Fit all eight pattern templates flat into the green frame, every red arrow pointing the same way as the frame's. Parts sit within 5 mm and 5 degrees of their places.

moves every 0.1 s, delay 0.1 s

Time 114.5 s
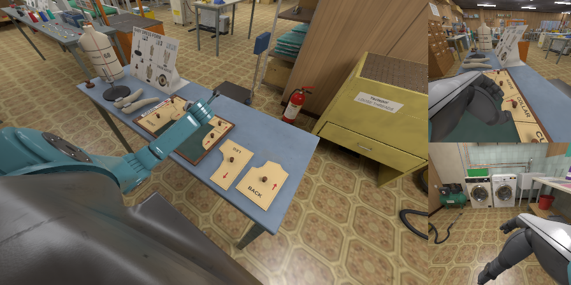C550 R598619228553575540555506416096t515488623i521606624m504606625e528607169 L488616388535576554584500446036t515478624i521427626m504427626e440602305 E538550

L534500460500519500500e491505486
L534500460500519500500e493504488
L534501460500519500500e494504490
L534501460500520500500e495503491
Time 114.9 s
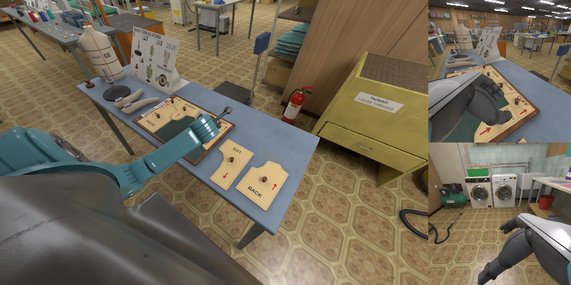C550 R598619228553575540555506416096t515488623i521606624m504606625e528607169 L504616370549576543565501424036t515478624i521427626m504427626e436605298 E538550

L534501460499520500500e497502493
L534500460499519499500e500502495
L534500460499519499500e503503495
L535500460500519500500e506503496
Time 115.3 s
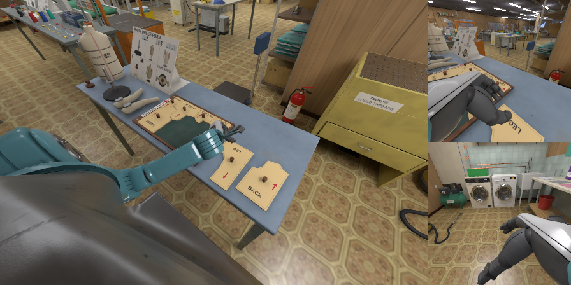C550 R598619228553575540555506416096t515488623i521606624m504606625e528607169 L519616352559576527541500409036t515478624i521427626m504427626e435606295 E538550

L535501460500518500500e510503497
L535502460500517500500e512504497
L536504459499516500500e515505495
L535508460499515500500e516505494
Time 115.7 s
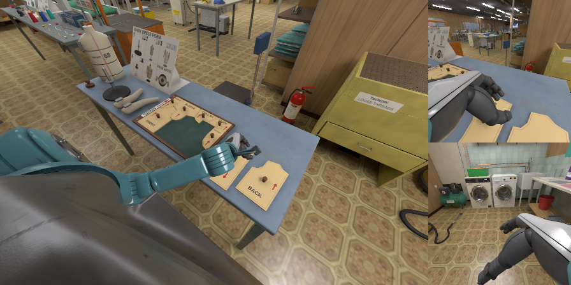C550 R598619228553575540555506416096t515488623i521606624m504606625e528607169 L534616333564576511516501401036t515478624i521427626m504427626e439608293 E538550

L531514464500513499500e513505492
L526519471500511499500e508504492
L516521481500508500500e502502494
L507520491500505500500e497500497
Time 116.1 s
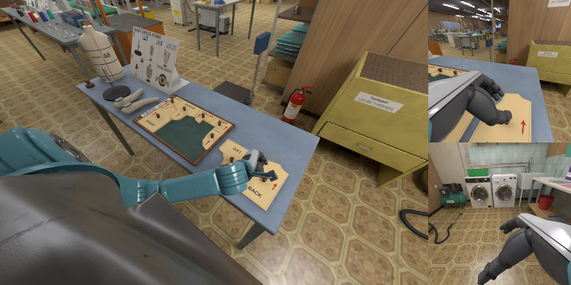C550 R598619228553575540554506416096t515488623i521606624m504606625e528607169 L547623318565576499497500400036t515478624i521427626m504427626e445610290 E538550

L502515497
L500509500
hold
hold
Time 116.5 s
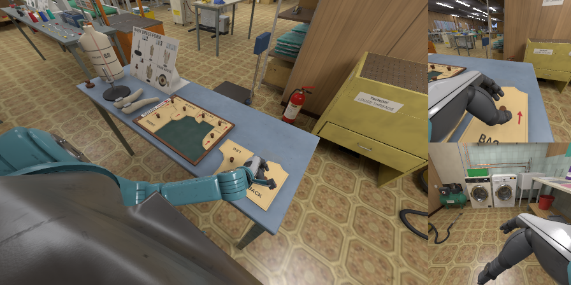C550 R598619228553575540555506416096t515488623i521606624m504606625e528607169 L548629317565576497495500400036t515478624i521427626m504427626e444610289 E538550

hold
L500500500
L500501500t500497500i500504500m500504500
L500505500t500495500i500506500m500506500
L500510500499500500500t500495500i500506500
L500512500t500495500i500507499m500506499
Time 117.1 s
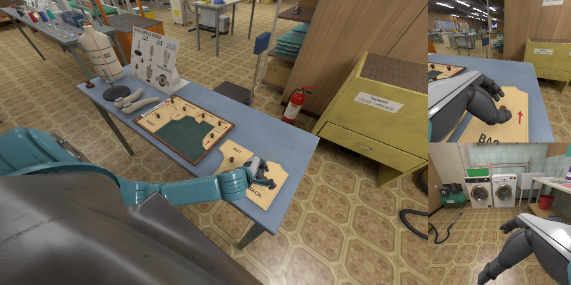C550 R598619228553575540555506416096t515488623i521606624m504606625e528607169 L548630317565576497495500400031t515476624i521430626m504430626e444610288 E538550

L500512500t500496500i500507499m500506499
L500509500t500496500i500506500m500506500
L500505500t500496500i500504500m500505500
Lt500496500i500504500m500505500
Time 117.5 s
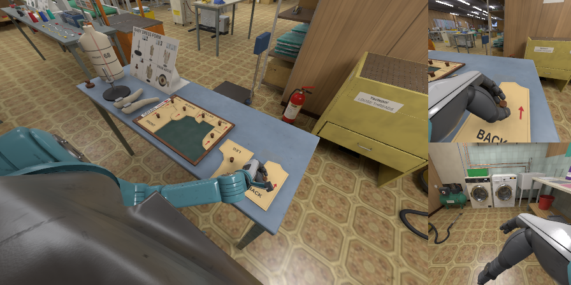C550 R598619228553575540555506416096t515488623i521606624m504606625e528607169 L548634317565576496495499400018t515471624i521438625m504438625e443610287 E538550

Lt500496500i500505500m500505500
Lt500501500i500501500m500505500
Lt500501500m500505500
Lt500495499i500504499m500500499
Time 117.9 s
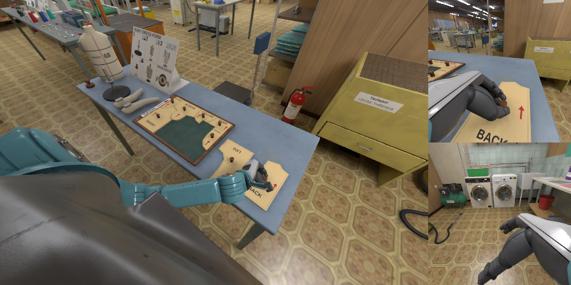C550 R598619228553575540555506416096t515488623i521606624m504606625e528607169 L548635317565576496495500400013t515470625i521441626m504443626e443610287 E538550

Lt501491498i500505499
hold
L500500500t500494499i499503499m500501500
L500499500i499504499
L500497500
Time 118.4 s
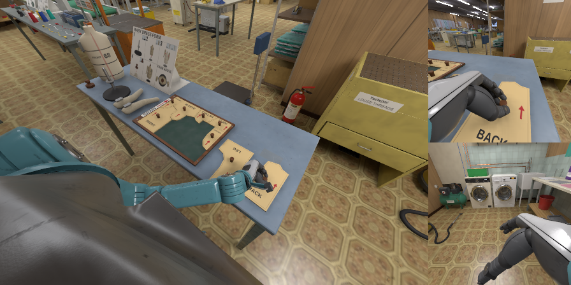C550 R598619228553575540555506416096t515488623i521606624m504606625e528607169 L548635317565576496495499400011t515468625i521441626m504442625e443610287 E538550

L500493500
L500488501
L500486501
L500486500
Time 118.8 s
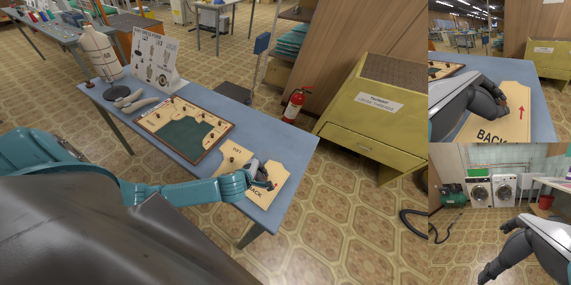C550 R598619228553575540555506416096t515488623i521606624m504606625e528607169 L548632317565576496495499400011t515468625i521442626m504442626e444610287 E538550

L500489499e501499506
L500492500t501494498i500504498e500499506
Lm500502499
hold
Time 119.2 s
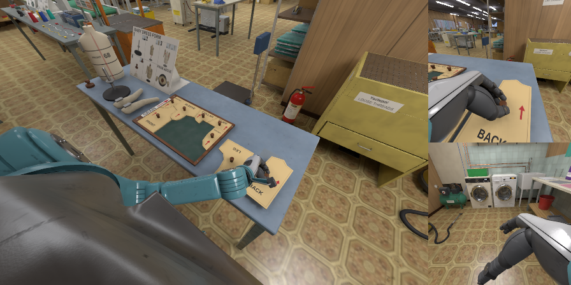C550 R598619228553575540555506416096t515488623i521606624m504606625e528607169 L548627317565576496495499400011t515468625i521442626m504442626e444610289 E538550

hold
hold
L499490500
L496480503
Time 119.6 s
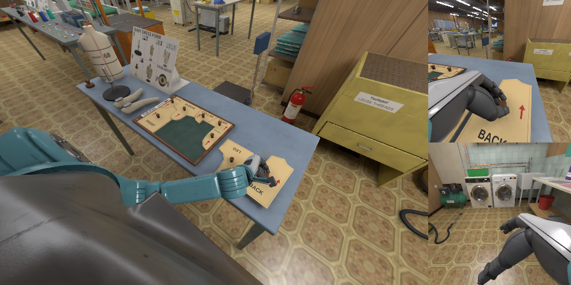C550 R598619228553575540555506416096t515488623i521606624m504606625e528607169 L548627317565576496495500400011t515468624i521442625m504443625e445610289 E538550

L484475513499500501500
L469475524498500502500
L458481532496500502500e464482526
L453488536495499502500e455475526
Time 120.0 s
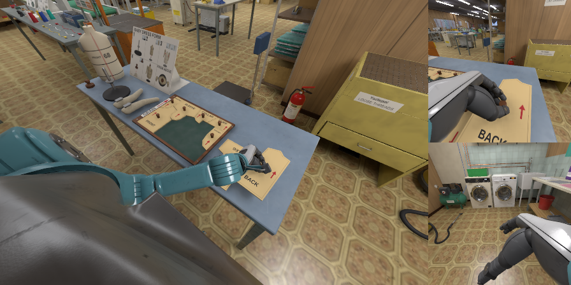C550 R598619228553575540555506416096t515488623i521606624m504606625e528607169 L541617323564577495495498400011t515468624i521442625m504443625e440607294 E538550

L451494538495499502500
L450497538495499503500
L449499539497499503500
L450499539499498503500
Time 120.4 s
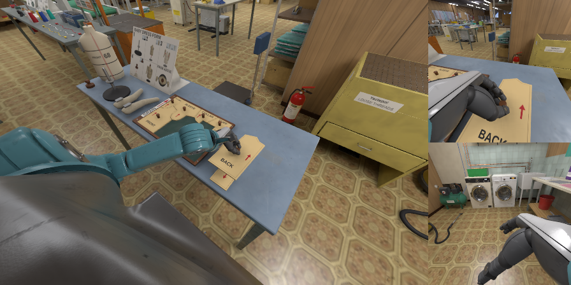C550 R598619228553575540555506416096t515488623i521606624m504606625e528607169 L520614338561578490496490401011t515468624i521442625m504443625e420595303 E538550

L450499538500498503500e459458506
L450499537500498503500e462455504
L450499538500498503500
L450500538500498503500
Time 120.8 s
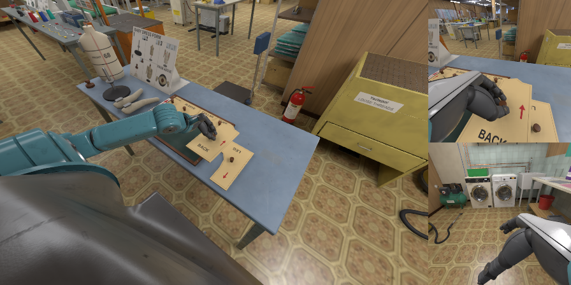C550 R598619228553575540555506416096t515488623i521606624m504606625e528607169 L498614355558581490499489401011t515468624i521442625m504443625e402577306 E538550

L450500538501498503500
L450501538501498503500
L450503538500498503500
L451507537500498503500
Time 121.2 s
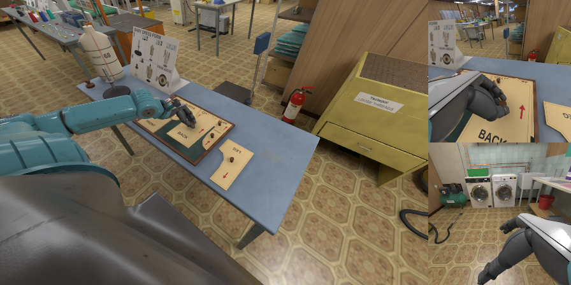C550 R598619228553575540555506416096t515488623i521606624m504606625e528607169 L476614372555583492502489401011t515468624i521442625m504443625e393562305 E538550

L457515532
L466521526500499502500
L480524515
L493523505e505501507
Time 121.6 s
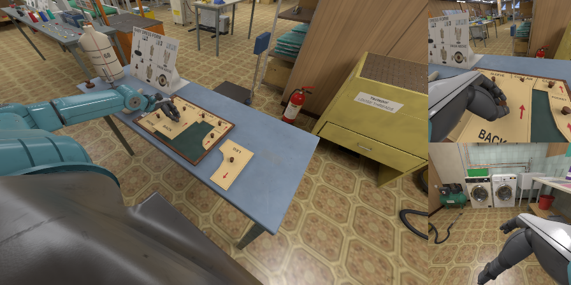C550 R598619228553575540555506416096t515488623i521606624m504606625e528607169 L457621386553584493504489401011t515468624i521442625m504443625e393557307 E538550

L499517500e503503503
L500509500
Lt502494499
hold
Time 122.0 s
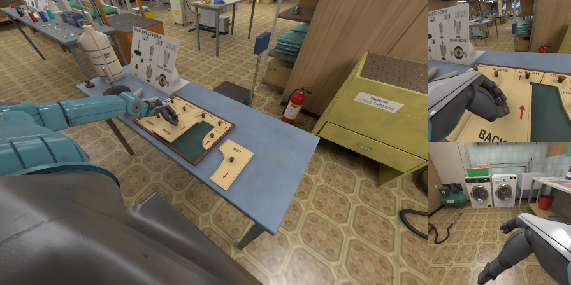C550 R598619228553575540555506416096t515488623i521606624m504606625e528607169 L455628387553585493504489401011t515468624i521442625m504443625e394558309 E538550

hold
L500503500499500501500
L500507500499500502500
L500507500499500502500
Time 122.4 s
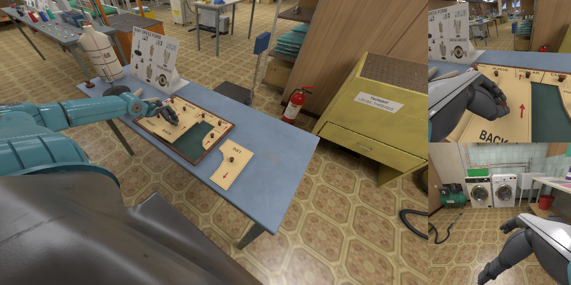C550 R598619228553575540555506416096t515488623i521606624m504606625e528607169 L455628387552585492504488401010t515468625i521442625m504443625e394559309 E538550

L500506500
L500504500
L500503501
L501501502
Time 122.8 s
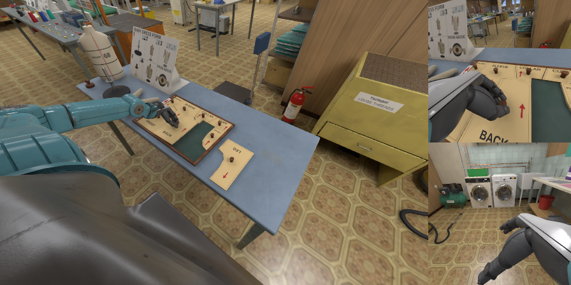C550 R598619228553575540555506416096t515488623i521606624m504606625e528607169 L455631387551586492505488401010t515468625i521442625m504443625e395561310 E538550

L502501503
L502501502502500500500
L500502500503500499500
L499503498503500499500
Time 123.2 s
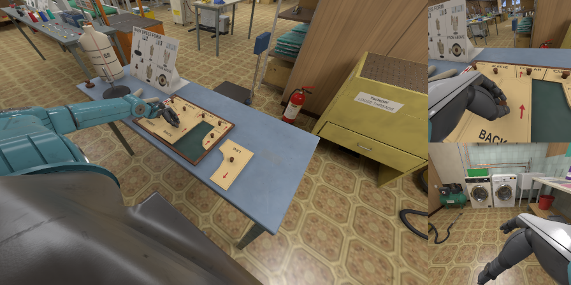C550 R598619228553575540555506416096t515488623i521606624m504606625e528607169 L455632388550586493505489401010t515468625i521442625m504443625e396562310 E538550

L499502498503500499500
L499501499502500500500
L497501500
hold
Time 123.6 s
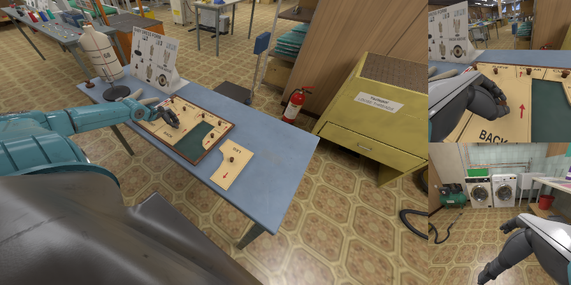C550 R598619228553575540555506416096t515488623i521606624m504606625e528607169 L455633387551586496504493400010t516468625i521442625m504443625e395563308 E538550

L499501501
hold
hold
L499500500
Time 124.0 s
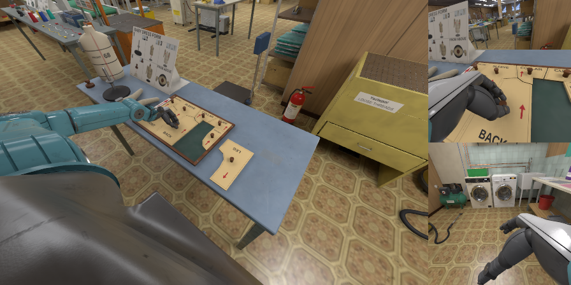C550 R598619228553575540555506416096t515488623i521606624m504606625e528607169 L454633388551586496504493400010t516468625i521442625m504443625e395563308 E538550

Lt500494498m501503498
Lt500496499i500503499m500502499
L500500500t500499500i500501500m500501500
Lt500501500i500499500m500499500
Lt500501500i500498500m500498500
Lt500502500i500498500m500497500
Lt500502500i500497500m500497500
Lt500505500i500494500m500493500
Lt500509500i500489500m500488500
Li500490500m500489500
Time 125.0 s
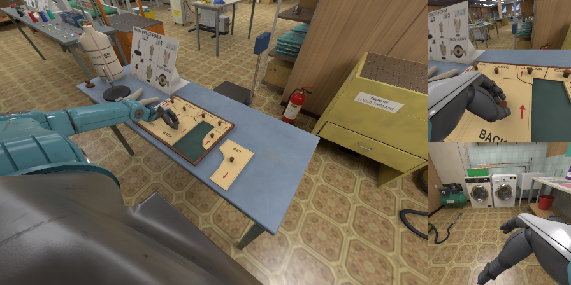C550 R598619228553575540555506416096t515488623i521606624m504606625e528607169 L454633388551586496504493400021t515472625i522436625m504437625e395563308 E538550

hold
hold
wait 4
L500499500
L500498500
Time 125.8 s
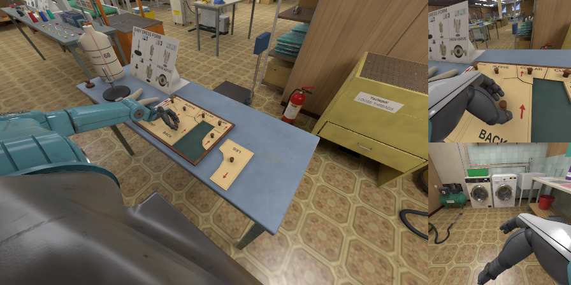C550 R598619228553575540555506416096t515488623i521606624m504606625e528607169 L454633388551586496504493400036t515479625i522428625m504428625e395563308 E538550

L500496500
L500494500
L500488500
L501481499500501500500
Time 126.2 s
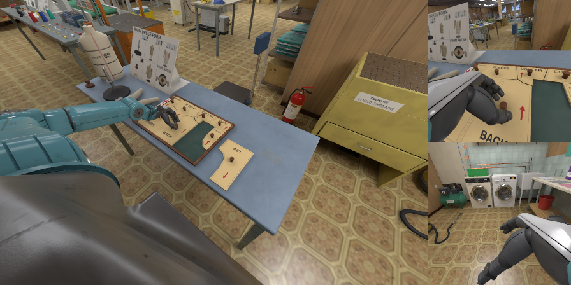C550 R598619228553575540555506416096t515488623i521606624m504606625e528607169 L454632388551586496504493400036t515479625i522428625m504428625e395562308 E538550

L510474493501508499500
L521472486501516498500
L529478480502521497500
L534486476503524497500
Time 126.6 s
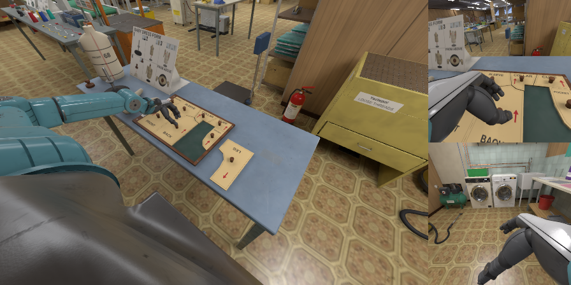C550 R598619228553575540555506416096t515488623i521606624m504606625e528607169 L459621385551585491493494400036t515479625i522428625m504428625e393554309 E538550

L535493475503526497500
L534496477502527497500
L534498478500527496500
L534499478499527496500
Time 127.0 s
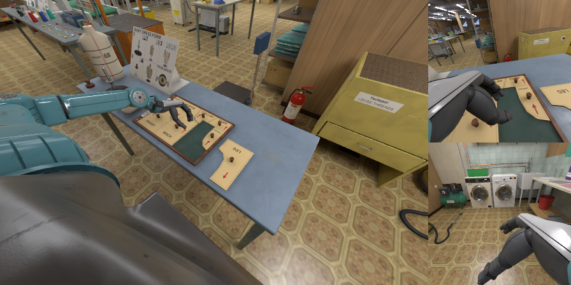C550 R598619228553575540555506416096t515488623i521606624m504606625e528607169 L473617374548584475456499410036t515479625i522428625m504428625e395556311 E538550

L534500478498528497500
L534501478498528498500
L534500478498528498500
L534500478498527499500
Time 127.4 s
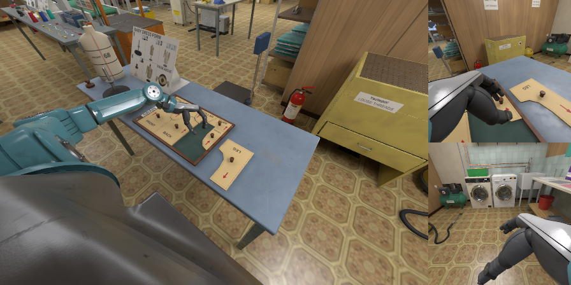C550 R598619228553575540554506416096t515488623i521606624m504606625e528607169 L488617363537581455424500436036t515479625i522428625m504428625e405570316 E538550

L535501478498527499500
L536502477498527499500
L536504475498526499500
L537506475498525500500
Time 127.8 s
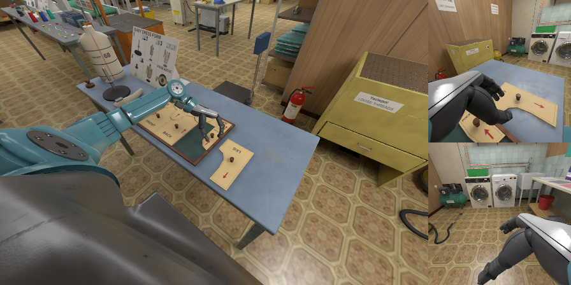C550 R598619228553575540554506416096t515488623i521606624m504606625e528607169 L502617353517579441404500472036t515479625i522428625m504428625e423579323 E538550

L536511476498523500500
L532515478498520500500
L522518484499515500500
L512519492499510500500
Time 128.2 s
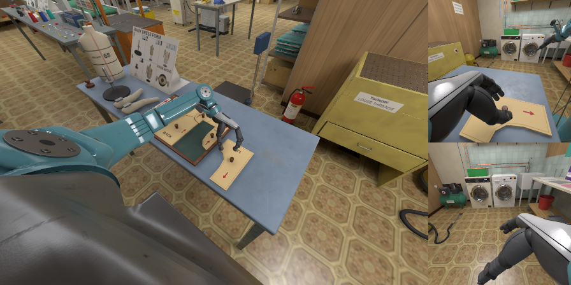C550 R598619228553575540554506416096t515488623i521606624m504606625e528607169 L517622342496577436400500507036t515479625i522428625m504428625e445583327 E538550

L504515497
L501509499
hold
hold
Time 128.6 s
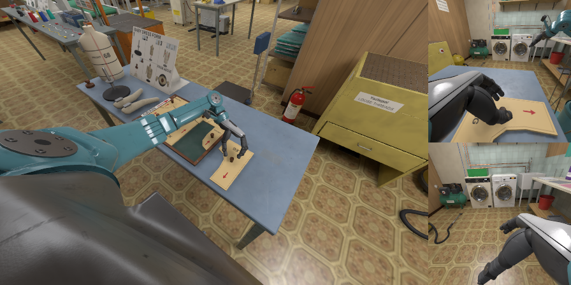C550 R598619228553575540555506416096t515488623i521606624m504606625e528607169 L520628340490576436401500516036t515479625i522428625m504428625e452584327 E538550

hold
L500506501501501501500t500493500i500505500m500505500
L500512501
L500513500t500493499i500505500m500505500
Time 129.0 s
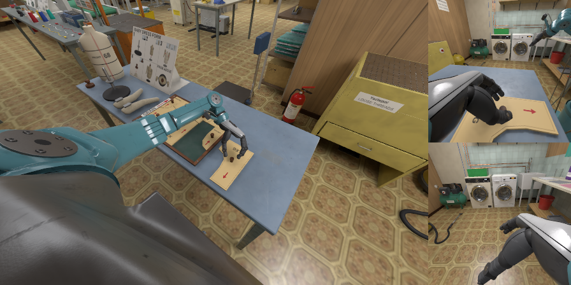C550 R598619228553575540555506416096t515488623i521606624m504606625e528607169 L519629340489577437401500516035t515478625i522429625m504428625e453584327 E538550

L500512500t500494499i500505500m500505500
L500509500t500495500i500505500m500505500
L500505501i500505500m500505500
Lt500497500i500505500m500505500
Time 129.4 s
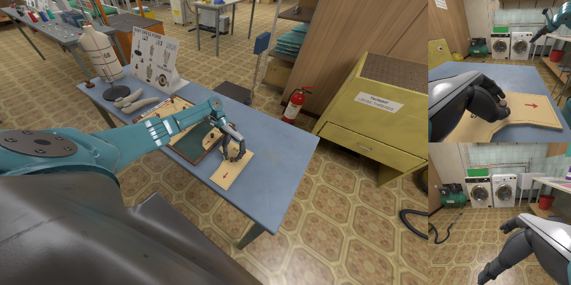C550 R598619228553575540555506416096t515488623i521606624m504606625e528607169 L519634340489577437401499517020t516470624i522435626m504435625e455585326 E538550

L500500500t500495500i500505500m500505500
Li500506500m500505500
L500501500t499500500i499500500m500505500
Lm500505500
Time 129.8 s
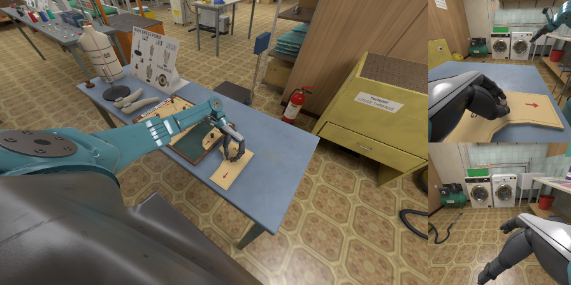C550 R598619228553575540555506416096t515488623i521606624m504606625e528607169 L520635340489577437401499517012t516467625i522439626m504441625e455585326 E538550

Lt500496499i499505499m500500499
Lt500491498i500508498m500500499
hold
L499499500
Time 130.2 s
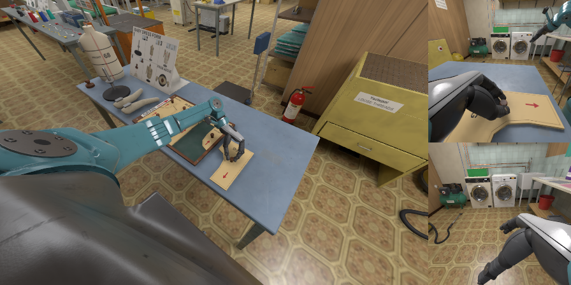C550 R598619228553575540555506416096t515488623i521606624m504606625e528607169 L520635340489577437401500517011t515467625i521440626m504442625e455585326 E538550

L500496500m500501500
L500492500
L500489500
L500487500t502494499i499505499
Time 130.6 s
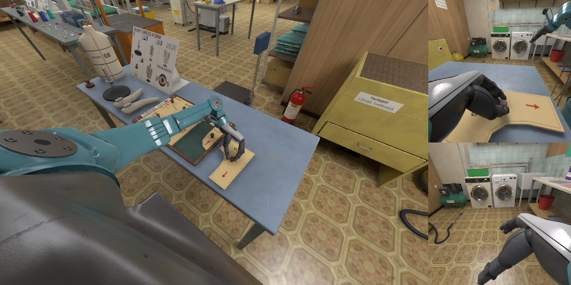C550 R598619228553575540555506416096t515488623i521606624m504606625e528607169 L519633340489577437401499517011t514467625i522440626m504442625e454584326 E538550

L500486500
L501488500t502493498
L501492500i500506498
L500496500t502492498
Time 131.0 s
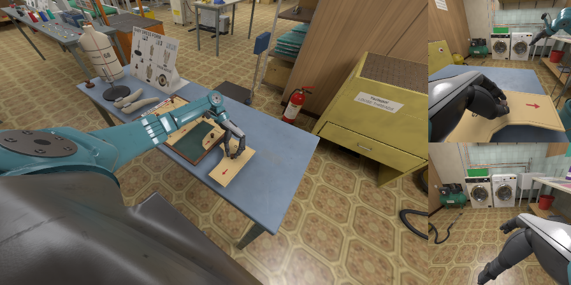C550 R598619228553575540555506416096t515488623i521606624m504606625e528607169 L520628340489577437401499517011t515467625i521440627m504442625e453584327 E538550

Li500507498
hold
hold
L499493500500496500500
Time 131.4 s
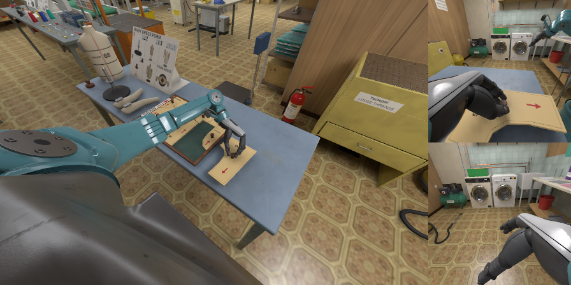C550 R598619228553575540555506416096t515488623i521606624m504606625e528607169 L520627340489577437401499517010t515466625i522440627m504442625e452583327 E538550

L497486502500490500500e478498500
L491484505500482499500
L486485508501476498500
L483489509502472499500
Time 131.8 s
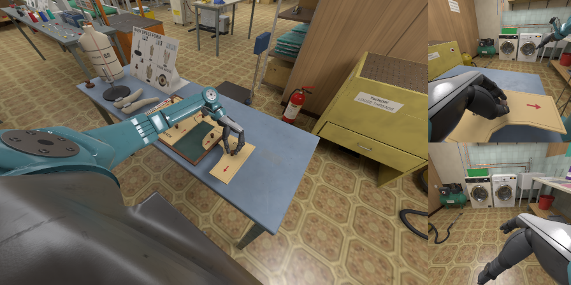C550 R598619228553575540555506416096t515488623i521606624m504606625e528607169 L518622341499577436400500502010t515466625i522440627m504442625e443583326 E538550

L482492509502470499500
L483495509502470499500
L483496508502471499500
L484497508502471499500
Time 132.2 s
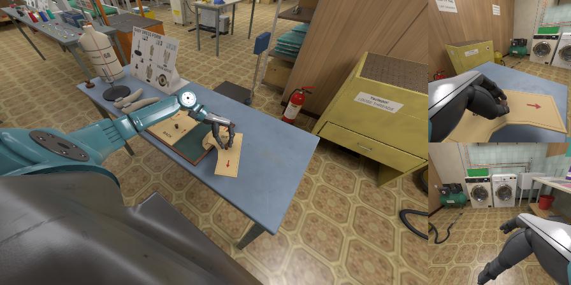C550 R598619228553575540555506416096t515488623i521606624m504606625e528607169 L512619346526579445409502459010t515466625i522440627m504442625e421581319 E538550

L485498508502470499500
L485499507501470500500
L486498505500471500500
L488498505500471499500e486508477
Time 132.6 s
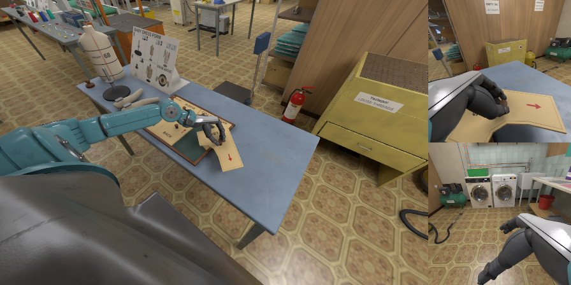C550 R598619228553575540555506416096t515488623i521606624m504606625e528607169 L506618350547581464435504424010t515466625i522440627m504442625e405573313 E538550

L489499505500471499500
L487500507500470500500
L486500508500469500500
L487500507500469500500t503493498
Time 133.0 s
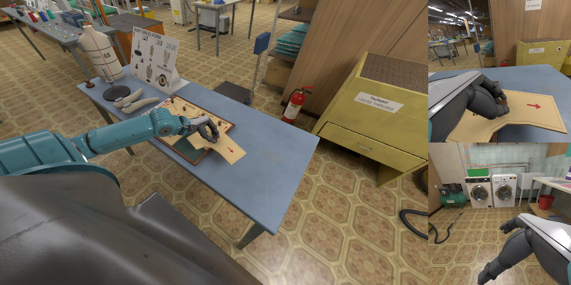C550 R598619228553575540555506416096t515488623i521606624m504606625e528607169 L501617353559580487473504404010t515466625i522440627m504442625e402582300 E538550

L488501507500469501500
L488502507499469501500
L489502506499469500500
L489502506500470500500
